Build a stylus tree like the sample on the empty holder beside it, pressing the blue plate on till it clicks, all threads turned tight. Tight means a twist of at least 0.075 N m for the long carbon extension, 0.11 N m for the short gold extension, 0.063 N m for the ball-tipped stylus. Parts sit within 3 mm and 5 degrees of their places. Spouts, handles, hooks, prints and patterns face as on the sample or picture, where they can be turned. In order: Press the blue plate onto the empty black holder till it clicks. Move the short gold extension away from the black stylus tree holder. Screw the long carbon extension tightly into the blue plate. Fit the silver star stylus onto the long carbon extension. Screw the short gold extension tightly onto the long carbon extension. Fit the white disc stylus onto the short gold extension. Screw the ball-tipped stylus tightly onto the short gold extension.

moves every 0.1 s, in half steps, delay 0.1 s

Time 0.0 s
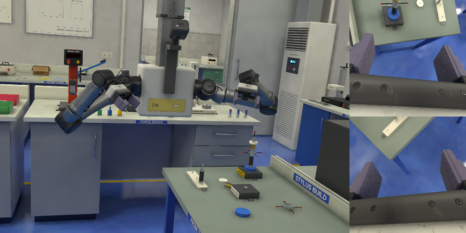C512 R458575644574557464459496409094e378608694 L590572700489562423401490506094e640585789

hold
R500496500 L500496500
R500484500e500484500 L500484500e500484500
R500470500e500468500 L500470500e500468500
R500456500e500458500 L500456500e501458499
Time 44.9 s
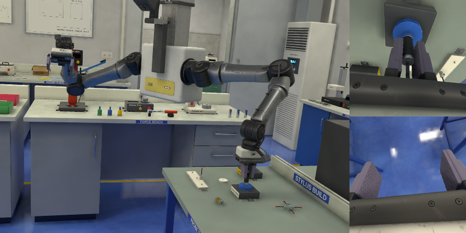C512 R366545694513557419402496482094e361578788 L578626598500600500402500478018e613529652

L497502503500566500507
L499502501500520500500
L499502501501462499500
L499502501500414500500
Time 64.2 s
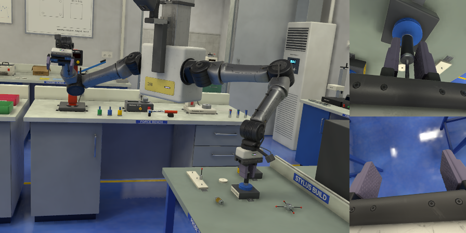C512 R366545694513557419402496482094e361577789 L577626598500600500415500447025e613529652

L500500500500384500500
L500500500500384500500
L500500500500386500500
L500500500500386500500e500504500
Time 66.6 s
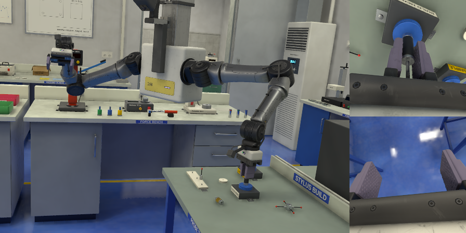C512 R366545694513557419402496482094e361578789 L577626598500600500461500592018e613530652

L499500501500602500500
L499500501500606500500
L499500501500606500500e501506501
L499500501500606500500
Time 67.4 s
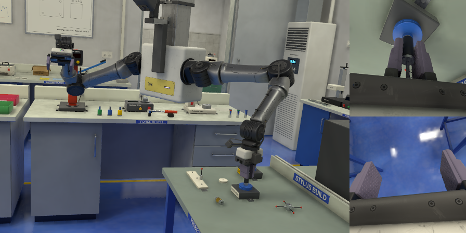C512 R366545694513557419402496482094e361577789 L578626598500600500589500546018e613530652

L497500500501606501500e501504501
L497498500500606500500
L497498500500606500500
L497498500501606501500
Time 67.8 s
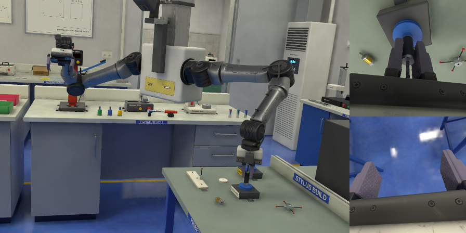C512 R366545694513557419402496482094e361578788 L578626598501600500596499471018e613530652

L497498500501606501500
L497498500501606501500e501504501
L497498500501606501500
L497498500500598500500
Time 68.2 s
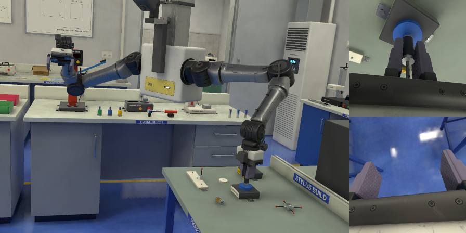C512 R366545694513557419402496482094e361577788 L578626598500600500549500413018e613530652

L497498500500562500500
L496498501501524501500
hold
hold
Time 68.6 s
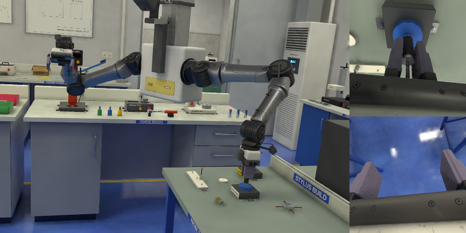C512 R366545694513557419402496482094e361578789 L578626598500600500513500401018e613530652

L496498501500542500500
L496498501501586501500
L496498501501604501500
L496498501500606500500e501506501
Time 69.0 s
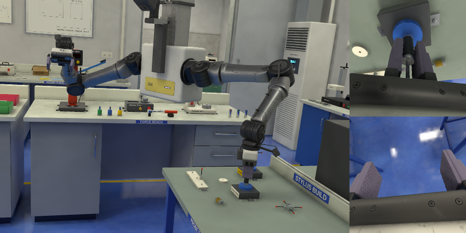C512 R366545694513557419402496482094e361578789 L578626598500600500474500403018e613530652

L496498501500606500500
L496498501500604500500
L497498503501590499500
L499498501500574500500
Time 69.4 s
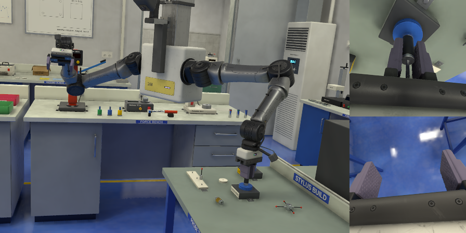C512 R366545694513557419402496482094e361577789 L577626598500600500416500446018e613530652

L499498499500554500500
L500500497500534500500
hold
hold
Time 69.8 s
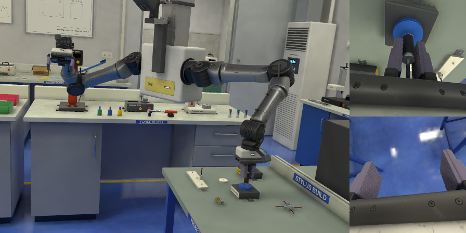C512 R366545694513557419402496482094e361577789 L578626598500600500403500476018e613529652

hold
L499500499500502500510
hold
hold
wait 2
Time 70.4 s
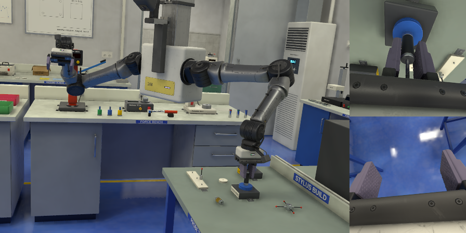C512 R366545694513557419402496482094e361578789 L577626598500600500403500476022e613530652

hold
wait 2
L500490500
L501478499
L503454497497496500500
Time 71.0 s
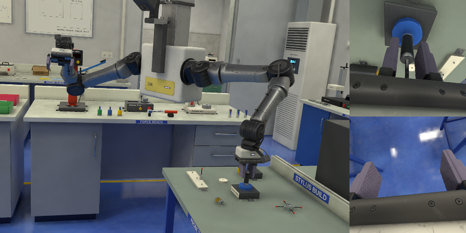C512 R366545694513557419402496482094e361578789 L577626598500600500403500477028e613529652

L507432493493490499508e516484533
L525422480487482496500
L544428467486478494500
L564444450484476493500
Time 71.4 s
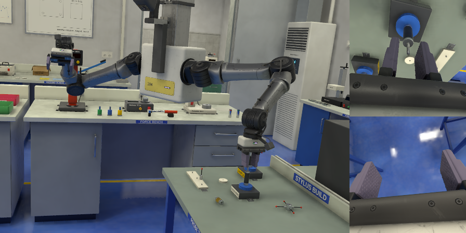C512 R366545694513557419402496482094e361578789 L580613596502600495405500470028e616526658

L576464441482474493500
L583490436482474490500
L586510436483474489500
L581536439483474489500
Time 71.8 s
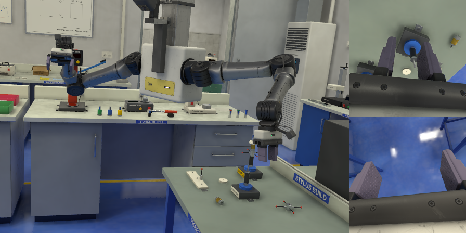C512 R366545694513557419402496482094e361578788 L595605584509598484412500453036e617524660

L574556446483472489500
L561574456483472486500
L549586465483474486500
L533592476486476486500
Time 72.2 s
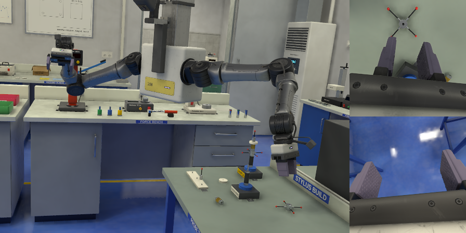C512 R366545694513557419402496482094e361578788 L609613573519595476421500438036e613529653

L521588487487478487500
L508566494492484492500
L503540500494492494500
hold
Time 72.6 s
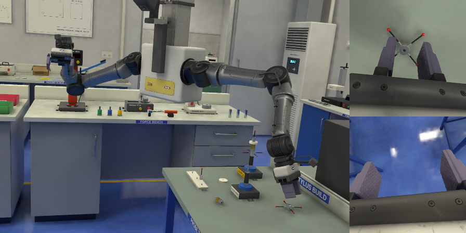C512 R366545694513557419402496482094e361578788 L615632569533590471434500425036e608537644

L500506503
hold
hold
L500504500
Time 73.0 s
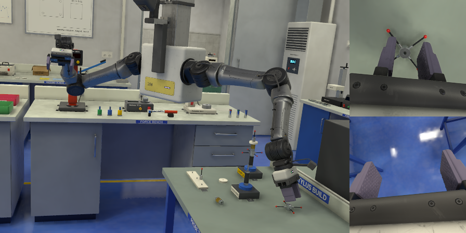C512 R366545694513557419402496482094e361578788 L615634569534589470435500424036e607538643

L501510499
L501520499501498499500
L500526500
L500524500
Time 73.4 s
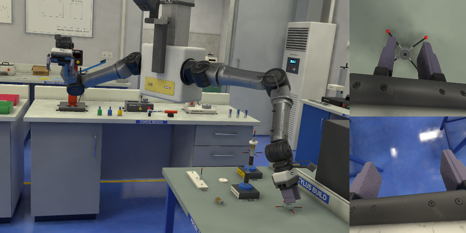C512 R366545694513557419402496482094e361578788 L616636569535589471435500424036e606539642

L501518501
L501508501
hold
hold
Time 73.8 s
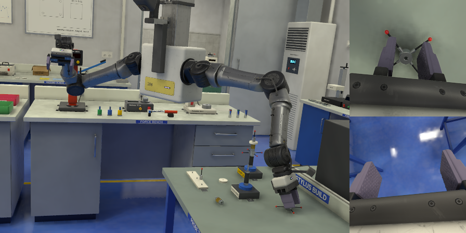C512 R366545694513557419402496482094e361578788 L616640569535589471435501424036e605541640

L500500500500500500471
hold
hold
hold
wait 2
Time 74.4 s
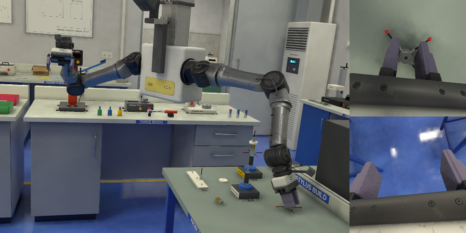C512 R366545694513557419402496482094e361578788 L616640569535589471435501424022e605541640

hold
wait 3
L500492500
L500480500
L497456503500498500500
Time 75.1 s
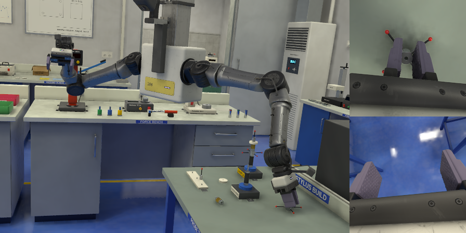C512 R366545694513557419402496482094e361578788 L616640569535589471435501424019e605541640

L490434507500494500500e525468534
L475420517500492500500e531464545
L460418528500492500500e530462547
L448426538500492500500
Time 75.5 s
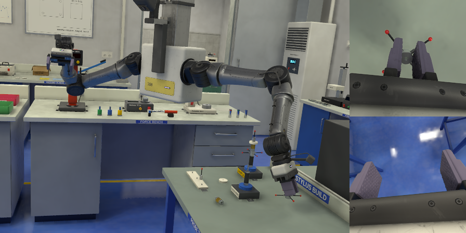C512 R366545694513557419402496482094e361578788 L613627571536589472438501422019e610535646

L439434544501492501500
L432442548501492501500
L429450551500492500500
L425458555500492500500
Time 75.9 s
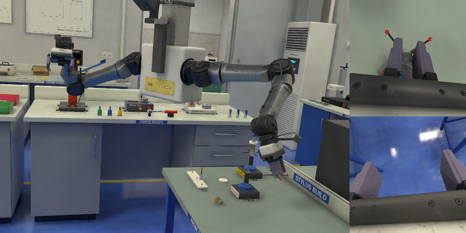C512 R366545694513557419402496482094e361578788 L603614579537589474442500419019e614528654

L422468555501492501500
L429480551501492501500e503502506
L439494544500494500500
L459506530500496500500
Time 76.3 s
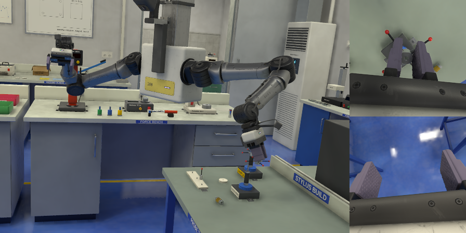C512 R366545694513557419402496482094e361578788 L588605590538589476446500416019e615526657

L477514514
L492510506
L499504501
hold
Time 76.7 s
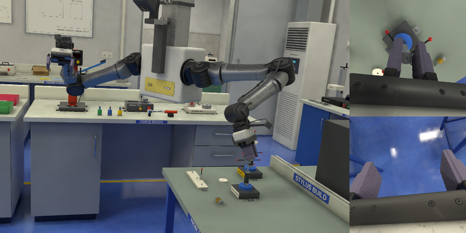C512 R366545694513557419402496482094e361578788 L580607596539589477448500414019e615527656

hold
L500500500500498500500
L501504501
L501508501
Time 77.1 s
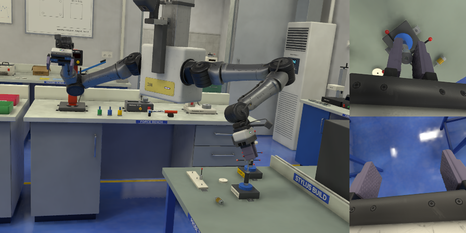C512 R366545694513557419402496482094e361578788 L580607596539589477449500414019e615527656

L503510500
L501508499
L500508500
L500510500
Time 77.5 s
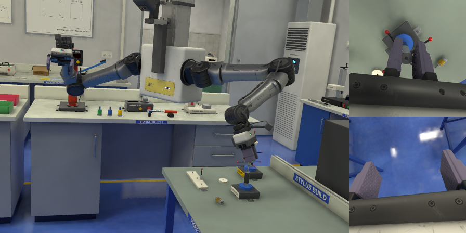C512 R366545694513557419402496482094e361578788 L581609596539589477449500414019e614527655

L500512500
L500512500
L500510500
L500510500
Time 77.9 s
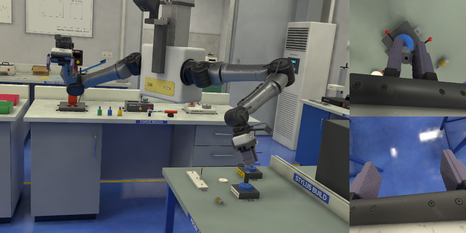C512 R366545694513557419402496482094e361578788 L581611596539589477449500414019e614528654

L500510500
L500512500
L500510500
L500510500
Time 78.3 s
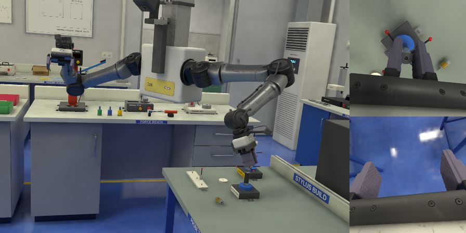C512 R366545694513557419402496482094e361578788 L581614596539589477449500414019e613528653

L500510500
L500510500500500500514
L499506501
hold
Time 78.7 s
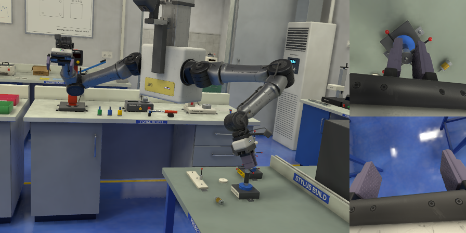C512 R366545694513557419402496482094e361578788 L581615596539589477449500414019e613529652

L500502500
hold
hold
L500500500
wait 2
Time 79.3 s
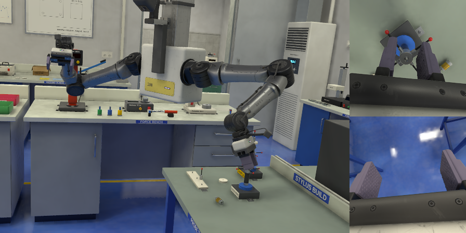C512 R366545694513557419402496482094e361578788 L581616596539589477449500414033e613529652

L500492500
L499484499
L493472493499504499500
L483464486497510494500
L462470470494520492500
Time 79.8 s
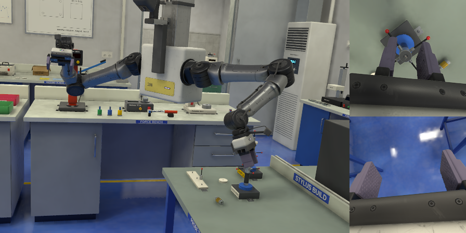C512 R366545694513557419402496482094e361578788 L580613595539589477448500414033e613528653

L442484453492526489500
L429502443490530487500
L428516442490530487500
L431532445489532489500
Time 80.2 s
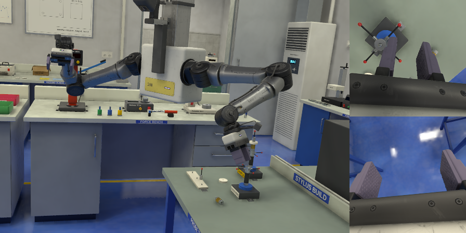C512 R366545694513557419402496482094e361578788 L569609587541584465434500425033e609533646

L436546451487532490500
L446560458487532490500
L456572465487530490500
L469578475487530493500
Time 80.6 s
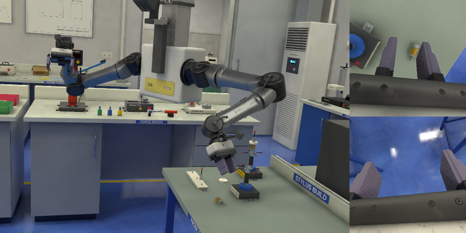C512 R366545694513557419402496482094e361578788 L556618576537578449419500441033e601543636

L480574486489528494500
L492554494493520496500e484516487
L497532497494510497500
L500512497
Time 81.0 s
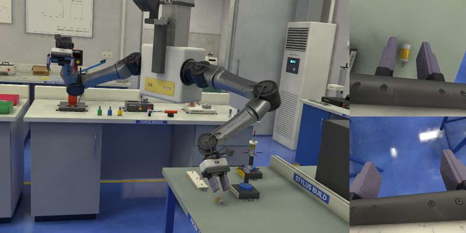C512 R366545694513557419402496482094e361578788 L551633573530572437409501458033e595551632

L501506501500502500500
hold
hold
L500504500
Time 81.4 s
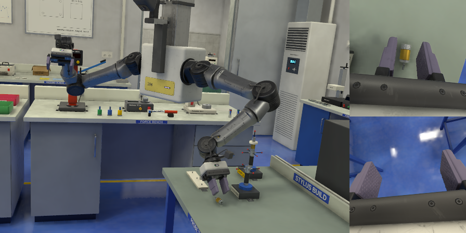C512 R366545694513557419402496482094e361578789 L551634573529571435409500459033e595551631

L500512500
L500524500
L500532500
L500528500
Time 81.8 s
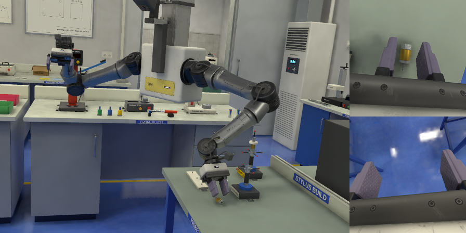C512 R366545694513557419402496482094e361578788 L551637572529571435409500460033e594552631

L500518500
L501508499499500501500
hold
hold
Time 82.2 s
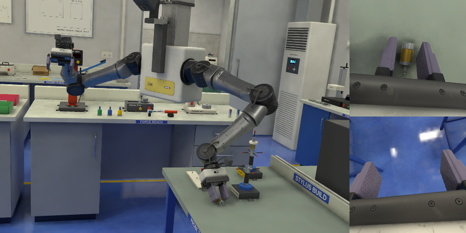C512 R366545694513557419402496482094e361578788 L551641572529571435409500459033e592554630

L500500500500500500473
hold
hold
hold
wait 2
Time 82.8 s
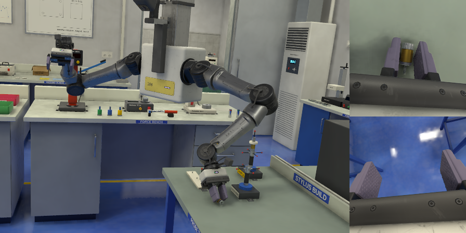C512 R366545694513557419402496482094e361578788 L551641572528571435409500459024e593554630

hold
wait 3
L500492500
L500484500
L501480501506488503500
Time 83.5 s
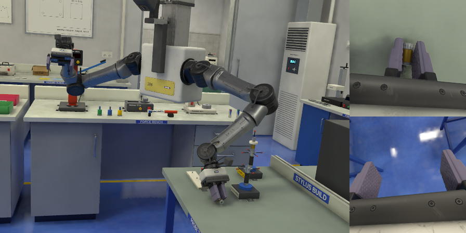C512 R366545694513557419402496482094e361578788 L551641572528571435409500460018e593554630

L503480503511476506500
L501480504514468508500
L503480506514466508500
L506482508513466510500
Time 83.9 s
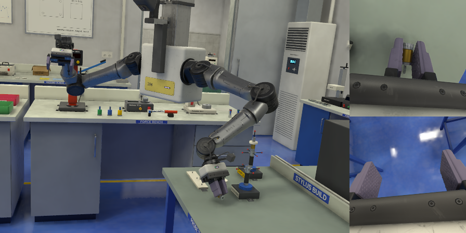C512 R366545694513557419402496482094e361578788 L551636573536577447417500444018e593553630

L506482508513466510500
L506482508511464511500
L503482508511464514500
L504482510511464514500
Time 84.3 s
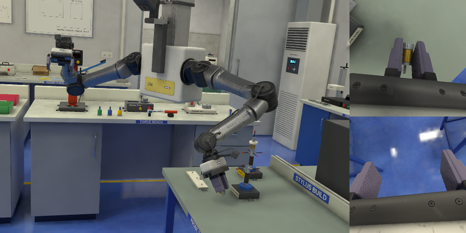C512 R366545694513557419402496482094e361578788 L552632575541584464434499425018e593552630

L506482508510466513500
L506482508508466514500
L504484510507466516500
L506484511507466516500
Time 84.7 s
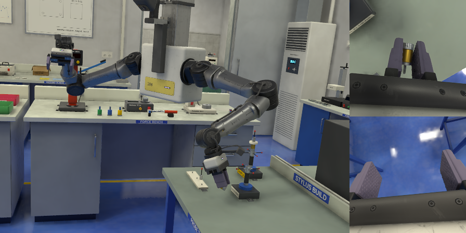C512 R366545694513557419402496482094e361578788 L553628577538590480455499411018e593550630

L506484511507466516500
L506482511506464517500
L506484511503464517500
L506484511503466517500
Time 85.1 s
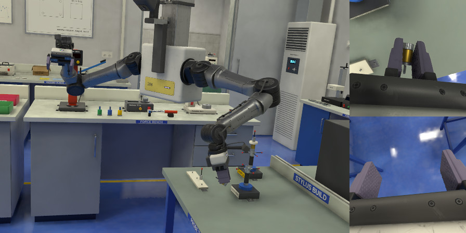C512 R366545694513557419402496482094e361578789 L554625580531595493480500402018e596547631

L506486511503466517500
L507486510500466517500
L508486511499466516500
L507486513499466516500
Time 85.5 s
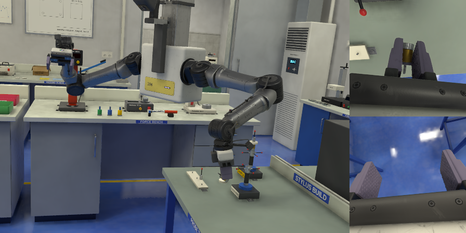C512 R366545694513557419402496482094e361578789 L556622582519598501505500400018e599544634

L506486511497464517500
L507486510496464518500
L508486511496466518500
L508488511494466517500
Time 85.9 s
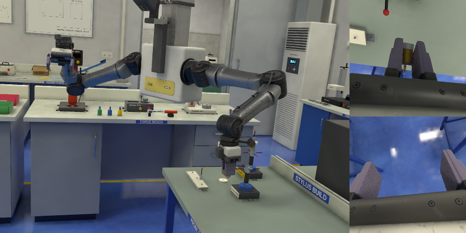C512 R366545694513557419402496482094e361578789 L557619584508600502528500404018e603540638

L507488510493466516500
L507488510492466514500
L510488510492466514500
L510488510492466514500e520484528
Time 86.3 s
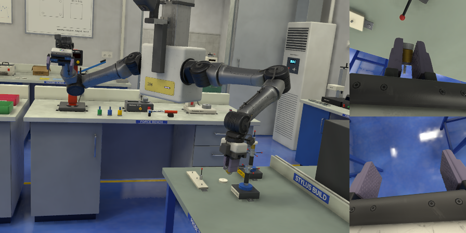C512 R366545694513557419402496482094e361578789 L559616586496600497553500415018e607535643

L510488510490466513500
L510488510487466513500
L511488508487464513500
L513488510489464511500
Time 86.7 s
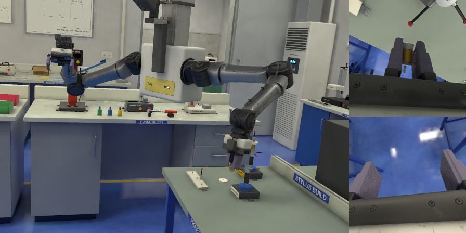C512 R366545694513557419402496482094e361577789 L561614588488598487573500432018e612531650

L511488508487466510500
L511490508486466508500
L513490510484466507500
L514490511484466507500
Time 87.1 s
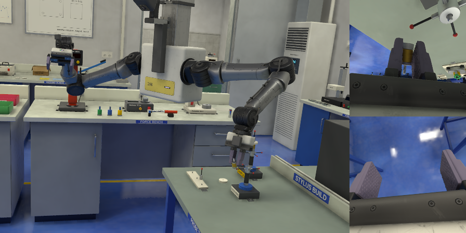C512 R366545694513557419402496482094e361577789 L563612590486596476587500450018e615526656

L514490511484466507500
L516492510483464506500e513500527
L514492508483464506500e514506528
L516492510483464503500
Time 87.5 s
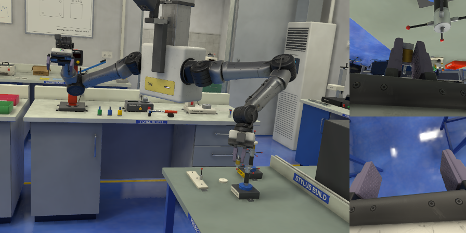C512 R366545694513557419402496482094e361577789 L567610592490591459597500476018e617524661

L516492510484466501500
L517492511483466500500
L517494511483464500500
L517496511483464500500
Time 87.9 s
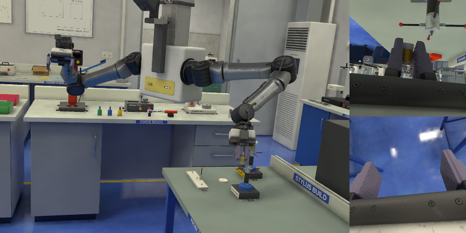C512 R366545694513557419402496482094e361577789 L570608595501585447600500501018e620525666

L517496511484466499500
L513496507490478499500
L506498503496492499500
hold
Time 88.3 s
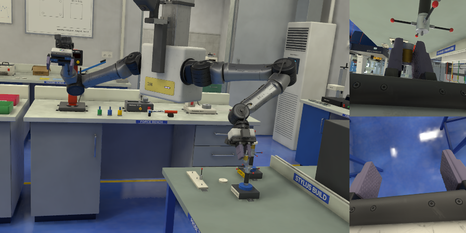C512 R366545694513557419402496482094e361577789 L573608596512580441598501521018e621528669

hold
L507500504494486497500
L516502510487472496500
L516504513484466496500
